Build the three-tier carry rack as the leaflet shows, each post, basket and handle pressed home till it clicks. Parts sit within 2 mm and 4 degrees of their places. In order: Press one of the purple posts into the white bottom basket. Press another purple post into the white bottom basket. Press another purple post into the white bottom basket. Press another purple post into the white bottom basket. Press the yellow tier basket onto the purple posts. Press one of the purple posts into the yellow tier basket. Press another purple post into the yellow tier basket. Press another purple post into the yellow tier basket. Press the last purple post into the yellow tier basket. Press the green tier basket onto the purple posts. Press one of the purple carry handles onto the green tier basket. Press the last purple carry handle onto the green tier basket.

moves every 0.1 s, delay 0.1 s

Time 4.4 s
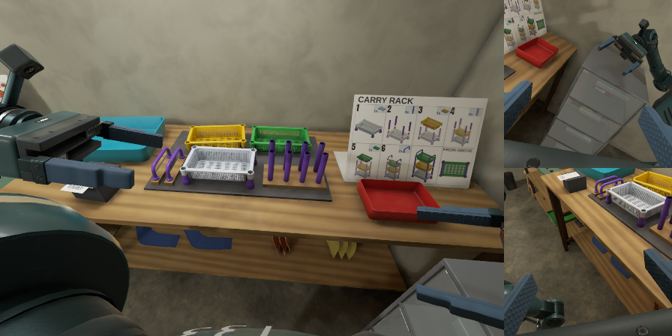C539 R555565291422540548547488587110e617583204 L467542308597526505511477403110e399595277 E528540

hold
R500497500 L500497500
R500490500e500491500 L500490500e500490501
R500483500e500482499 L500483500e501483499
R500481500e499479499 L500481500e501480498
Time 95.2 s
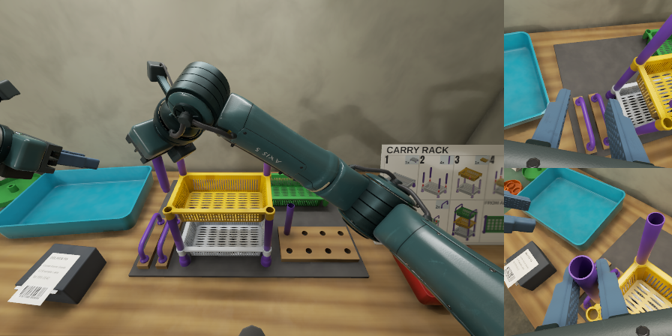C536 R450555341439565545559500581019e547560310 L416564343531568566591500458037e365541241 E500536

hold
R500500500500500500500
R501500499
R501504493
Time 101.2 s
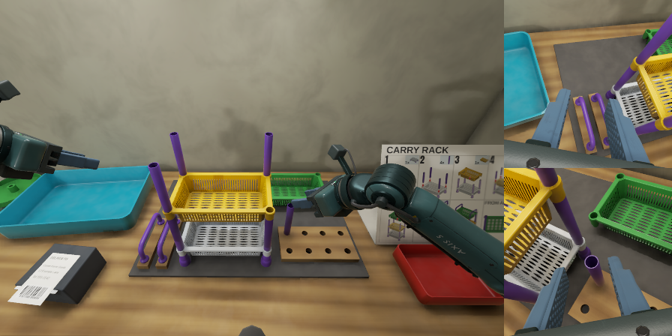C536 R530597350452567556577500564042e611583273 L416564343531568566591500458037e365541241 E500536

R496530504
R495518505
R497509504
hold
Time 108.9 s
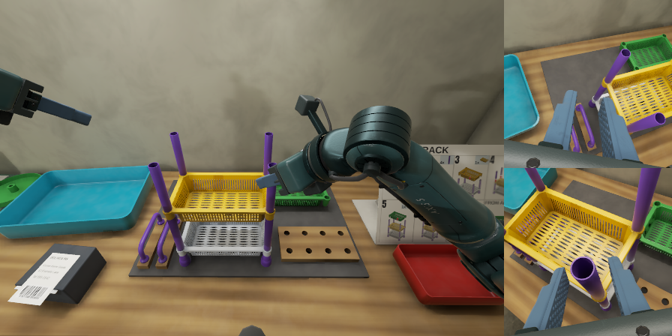C536 R508564335451568555575500566042e594574295 L426538344537568563586500449020e368544257 E500536

R509469492 L544484502500512500500
R512468500500502500500 L542490502501512500500
R515473512500505501495 L538495502501511500500
R522484527499508502500 L529498501500508500500
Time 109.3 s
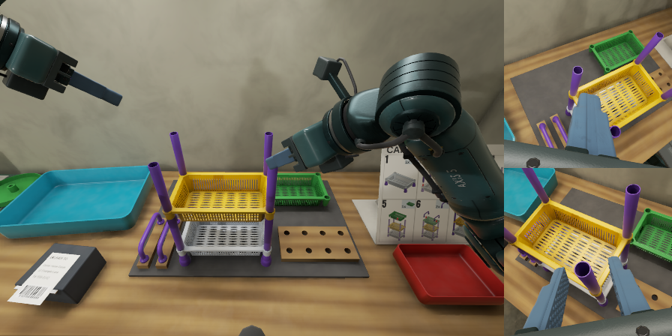C536 R513551334452567556576500565042e594566299 L444531345548568555575500434000e375543274 E500536

R529493539499511502500 L518500501500505500500
R532497543500512503500 L509501501
R531498543500512503500 L503500500500501499500
R531500543500513503500 L500500500
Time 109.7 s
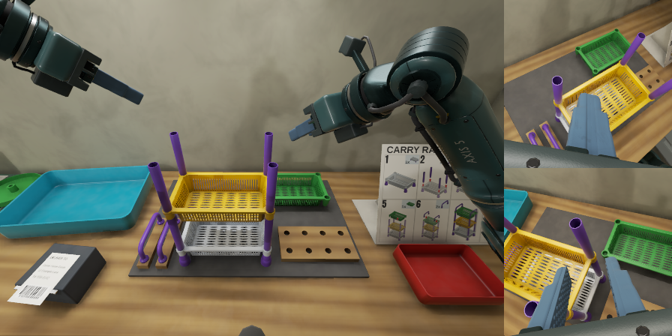C536 R525548351459567563586504551037e598563297 L451531345552568552571500429000e379543280 E500536

R532500543500513502500 L499500500500500500500
R532501543500512502500
R532502543500512503500
R532506542500513503500
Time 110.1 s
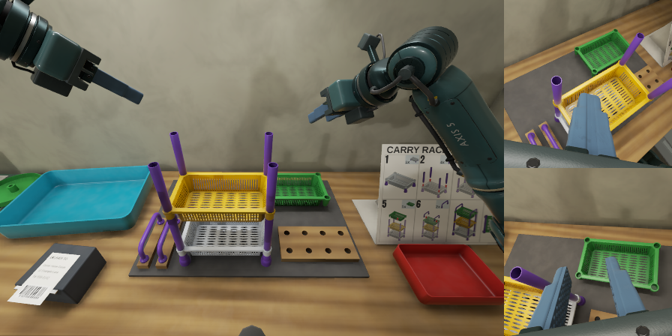C536 R539548370469566569594508534037e600562297 L451531345552568552570500429000e379543280 E500536

R531512542501513502500
R528519539501511502500
R527526536500510502500
R524533532500510502500
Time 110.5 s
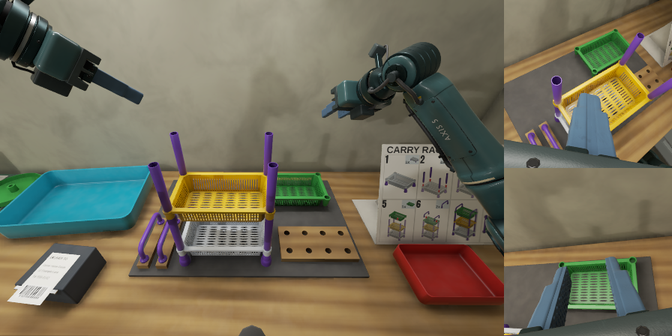C536 R553554388479565573598512517037e599562297 L451531345552568552570500429000e379543280 E500536

R520539528500509502500
R516544523500507501500e493518497
R514547519501505501500
R511549515501504501500
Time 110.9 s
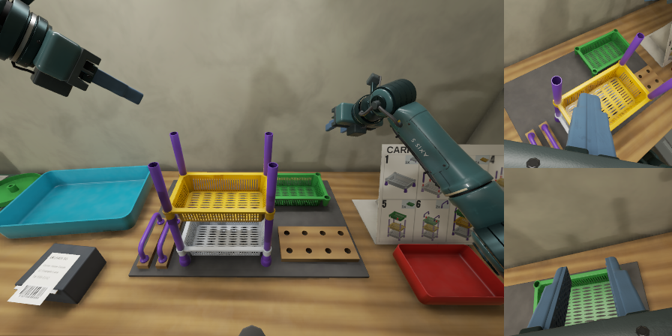C536 R561569399486565574599514506037e597568297 L451531345552568552570500429000e379543280 E500536

R508551511500504500500
R505552508500503500500
R504551506
R503546503500501500500
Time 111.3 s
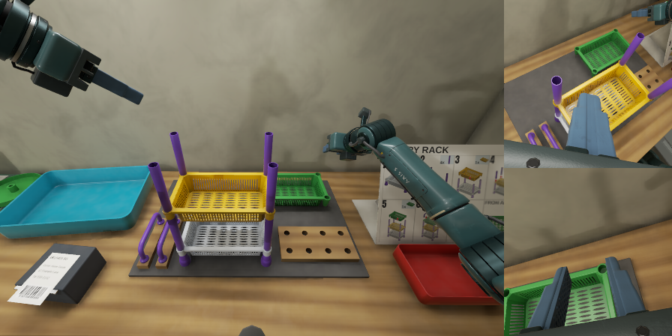C536 R565592404490565575599515501037e594576294 L451531345552568552570500429000e379543280 E500536

R502540501
R500532501
R501524500
R500512500
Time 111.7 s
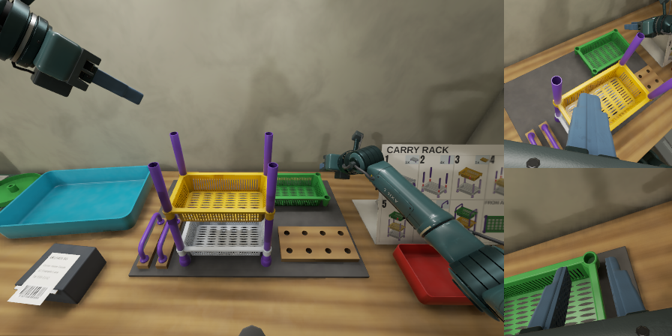C536 R565610405490565575599515500037e592582292 L451531345552568552570500429000e379543280 E500536

R500504500
hold
hold
R498506500
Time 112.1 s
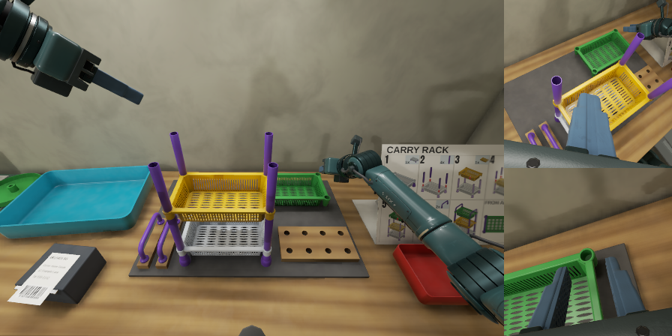C536 R566613405490565575599515500037e591583291 L451531345552568552570500429000e379543280 E500536

R497513500
R496518501500500501500
R496519501
R496520500
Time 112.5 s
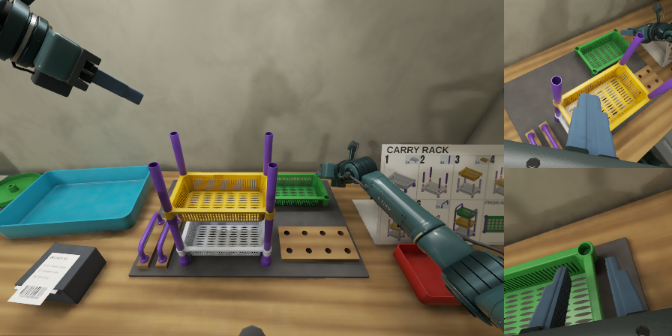C536 R564619406490565575599516500037e590584291 L451531345552568552570500429000e379543280 E500536

R496520500
R498517500
R498513499
R498507499
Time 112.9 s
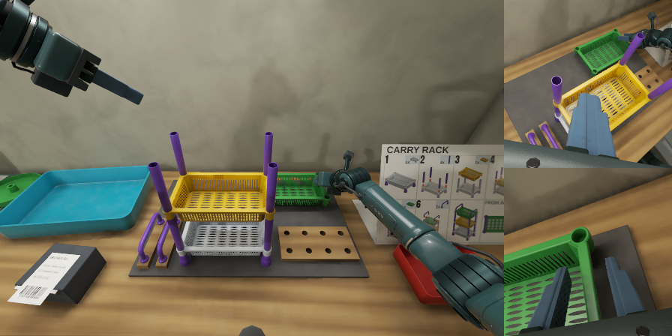C536 R563626406490565575599516500037e587586291 L451531345552568552570500429000e379543280 E500536

R500502500
hold
R500500500500500500463
R500500500
hold
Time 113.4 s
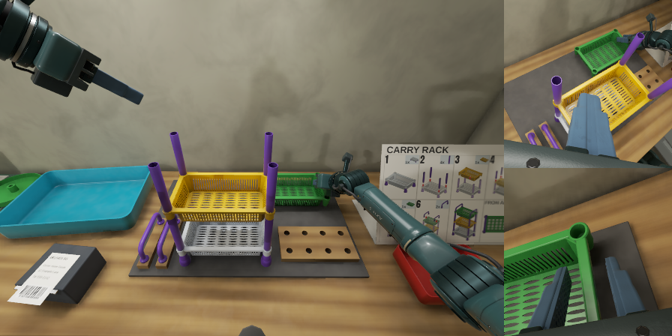C536 R563628406490565575599516500037e586587291 L451531345552568552570500429000e379543280 E500536

hold
hold
hold
hold
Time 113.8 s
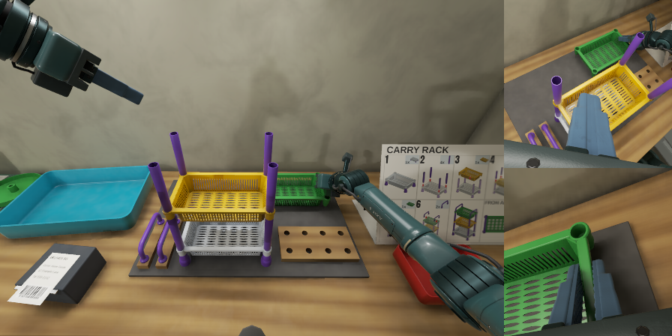C536 R563628406490565575599516500012e586587291 L451531345552568552570500429000e379543280 E500536

hold
R500491500
R500480500
R500466501
R500457501
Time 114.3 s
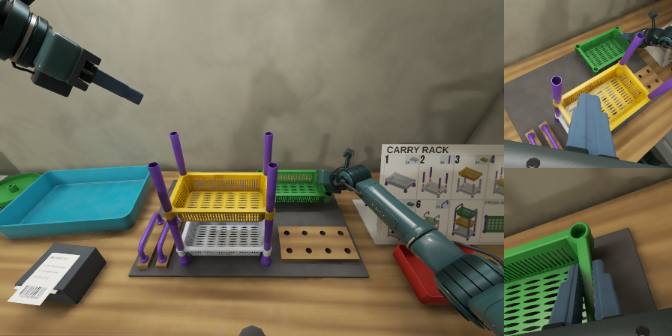C536 R563624406490565575599516500012e587586291 L451531345552568552570500429000e379543280 E500536

R500451500
R499448500
R500447500
R500447501
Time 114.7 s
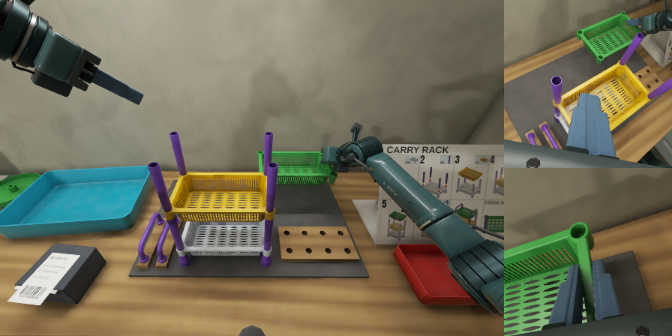C536 R563603406490565575599516500012e592580293 L451531345552568552570500429000e379543280 E500536

R500447501
R499446500
R498447498
R495448496
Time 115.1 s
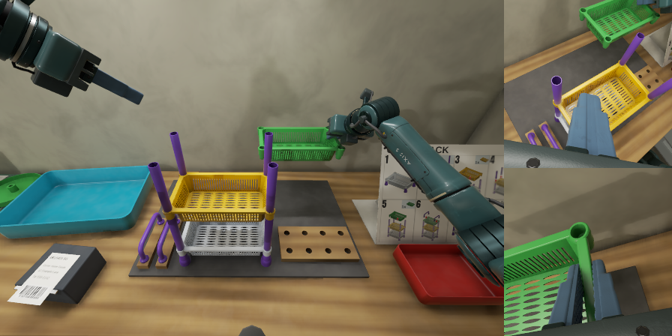C536 R562576405490565575599516500012e593570298 L451531345552568552570500429000e379543280 E500536

R490449492
R485451488
R480456482
R475462477e492489507
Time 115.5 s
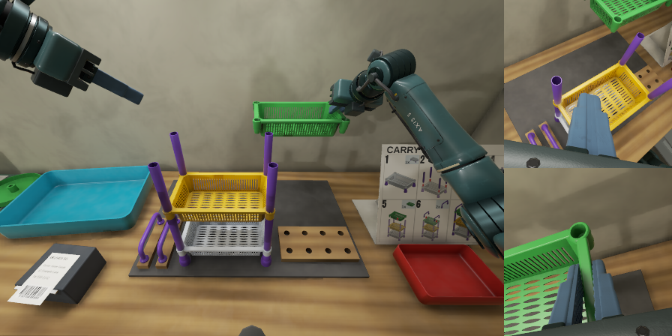C536 R559557402490565575599516500012e592560302 L451531345552568552570500429000e379543280 E500536

R469470472
R465477469
R463484467
R462491465500500500500
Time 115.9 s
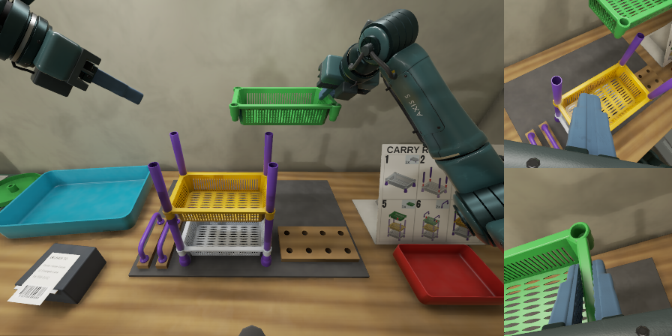C536 R544542388490565576599516500012e589556305 L451531345552568552570500429000e379543280 E500536

R461496465e494492504
R460498465e501481503
R461500464e501479503
R462501464e493480505
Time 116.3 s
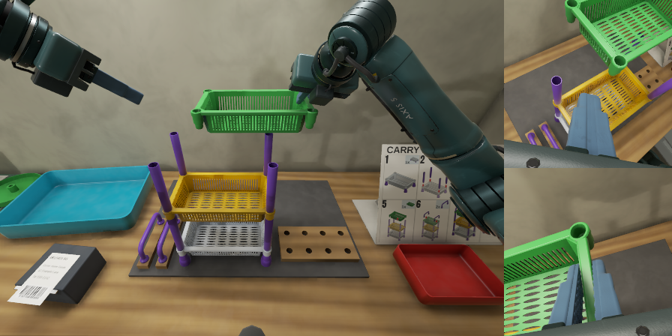C536 R526540372491564576599515499012e586552306 L451531345552568552570500429000e379543280 E500536

R462502466e492474505
R466502469e492471505
R476505478e494478502
R486508487e497491501
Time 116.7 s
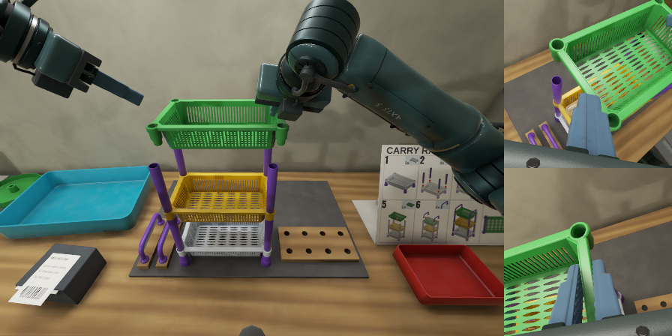C536 R512541359491564576599515499012e584542308 L451532345552568552570500429000e379543280 E500536

R495506495
R499502499
hold
hold
R500506500 L503506504
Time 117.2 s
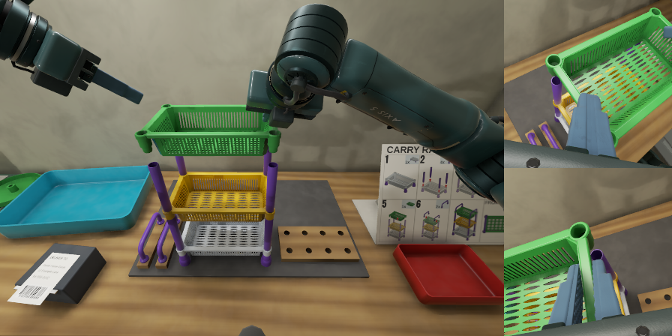C536 R509542355490565576599515500012e583539309 L451531345552568552570500429000e379543280 E500536

R501513500499500501500 L507512508
R501513500 L508515509
R501511500 L506515507
R500509499 L504515504
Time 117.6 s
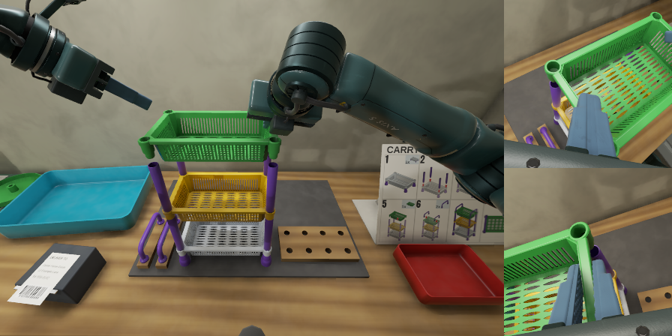C536 R509547355490565575599516500012e584541308 L453535347552568552570500429000e380544281 E500536

R500508499 L502514503
R500508500 L501514502
R500508500 L501514500
R500505500 L500513500
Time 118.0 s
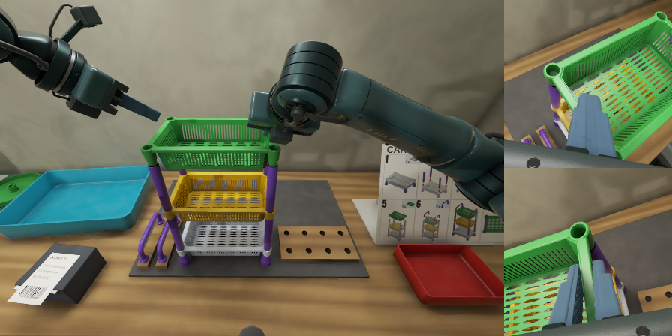C536 R509551355490565575599516500012e584544308 L455542349552568552570500429000e380547280 E500536

L499511500
L500507500
hold
hold
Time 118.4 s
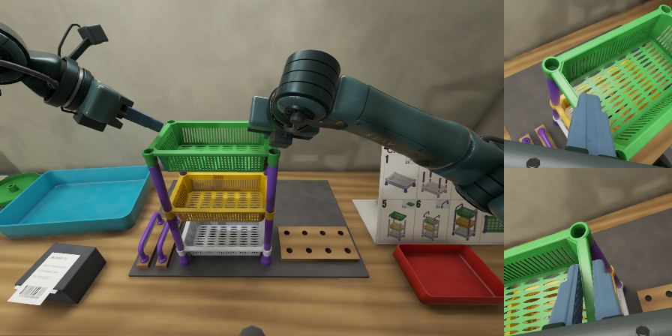C536 R509552355490565575599516500012e585545308 L455547349552568552570500429000e379549278 E500536

R500500500501500501500 L500506500
R500501500 L500511500
R500504500 L500511500
R500506500499500500500 L499508500
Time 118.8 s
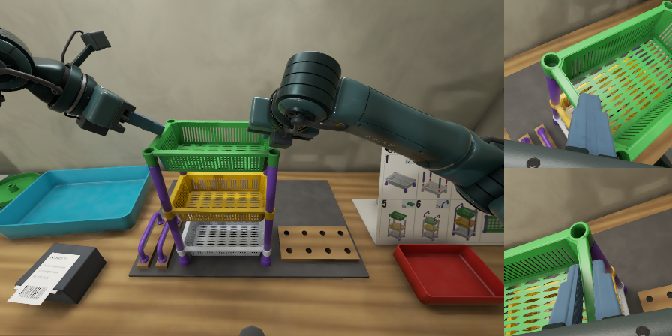C536 R509552355489565576599517500012e585545308 L455549349552568552570500429000e378550278 E500536

R500507500 L499508500499500501500
R500509500498500500500 L500510500498500502500
R500510500 L501512501
R500511500 L500512501
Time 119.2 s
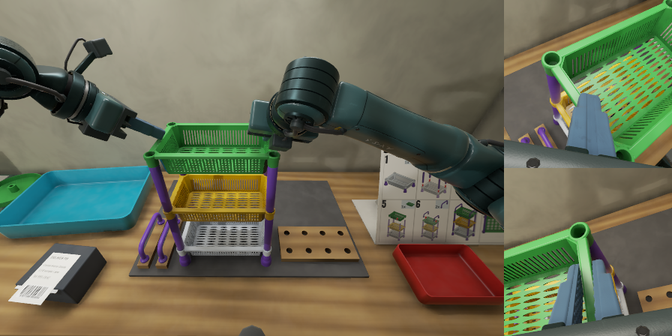C536 R509553355490565576599516500012e585546308 L455551349552568552570500429000e378551277 E500536

R500511500497500500500
L500512502497500502500
hold
hold
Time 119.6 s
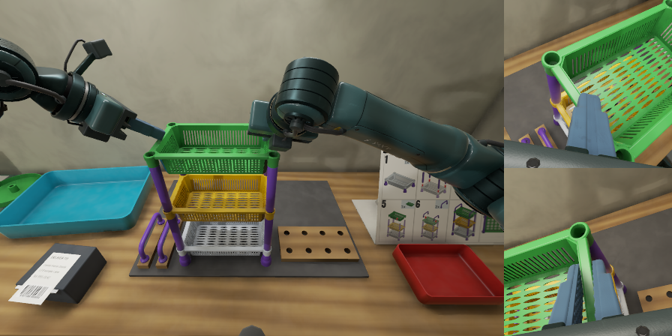C536 R509553356490565576599516500012e585546308 L454551349552567553571501429000e378551277 E500536

R500506501498500500500 L499504500
R500502501499500500521 L498495499497500501500
R500501500 L495482498499498499500
R500499500 L491471496500496497533
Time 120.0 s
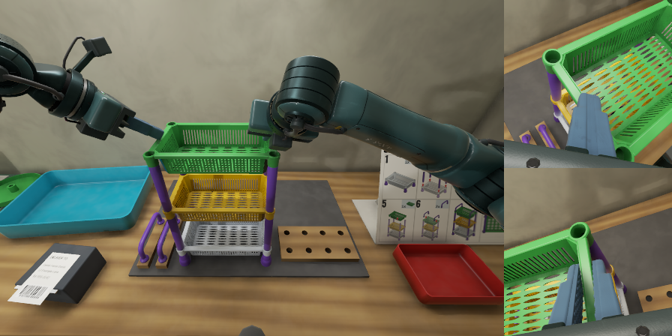C536 R509553355489565575599516500012e585546308 L454550348551569551571500429000e378550278 E500536

R501491495 L485477496498492496500
R502484491500499500536 L481489498496487494500
R506478488500498500500 L480497500496485493500
R510475486500496499500 L479502500496485493500
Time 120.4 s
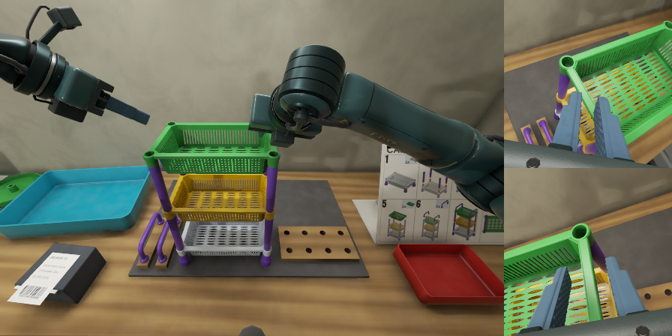C536 R510550353489565575599516500042e585544308 L448541347549567555579493439019e376547275 E500536

R515481488501490498500 L479507500496485493500
R520491492501485497500 L479512500496485493500
R523498495500483497500 L480517501495485493500
R523500496500483497500 L480522501495485494500
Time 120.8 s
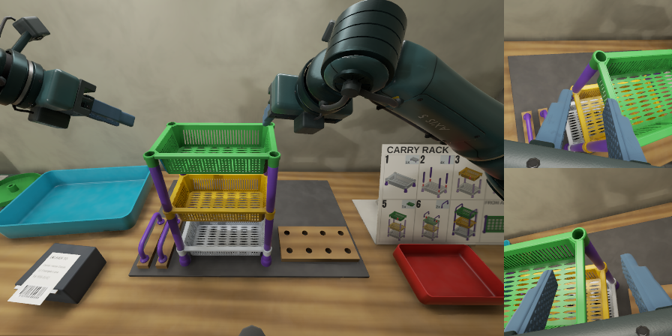C536 R515542348482565574598514511066e594541304 L440543347543566561588482457033e372547267 E500536

R523501495501483497500 L479532501496485494500
R523501495501482497500 L480540500496486494500
R523501495501482496500 L483545500496488494500
R523501495501483496500 L486548500497490495500
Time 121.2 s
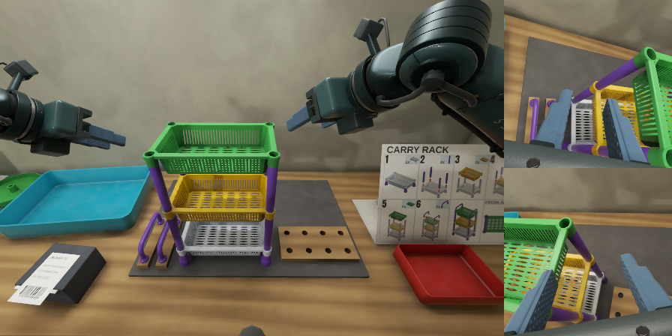C536 R527542346464565567591508540066e609545293 L430557347534567566594470482033e368548256 E500536

R523501495501483497500 L489550501498492497500
R523502495500482497500 L492550500499494498500
R522502495500483497500 L494550500499496499500
R520502495501485497500 L495550501499497499500
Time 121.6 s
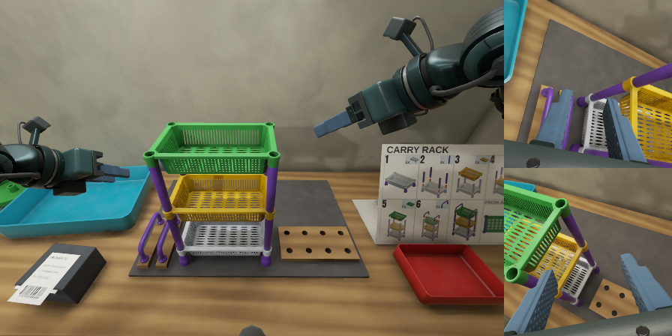C536 R537542344451567556577503563066e618548282 L425579347530567568593464495033e366548248 E500536

R515502496501489498500 L496550501499498499500
R510502498500493499500 L497550500
R505501499500496499500 L499548501500499500500e502511505
L500542502
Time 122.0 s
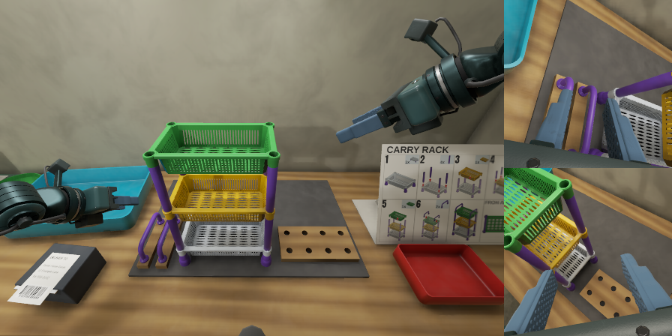C536 R543543342444568548566501575066e622549276 L423599347528568568593463499033e367552248 E500536

R500501500 L501530504
L502520504
L501509503
L500502501
